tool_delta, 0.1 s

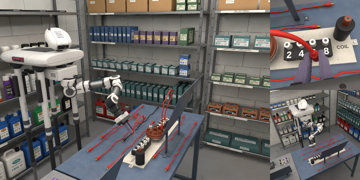R -27 688 1264, 59 75 -30, -39 -7 -92, 15. Base. Camera 835, 0 31 95, 100 1 0

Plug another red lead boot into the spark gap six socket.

R516491529499508512485
